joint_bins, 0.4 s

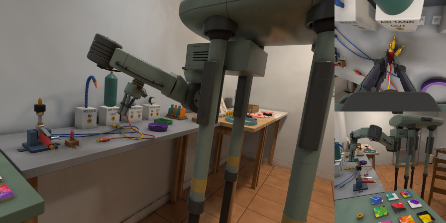R joints -53 110 83 125 87 99 104, 646 -1 94, 20 33 -92, 11 -94 -32, 13. Torso joints 617. Base. Camera -146 640 259, 61 -78 -14, -77 -63 9

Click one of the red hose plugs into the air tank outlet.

152 124 157 111 144 128 141 1 128 128 128 128
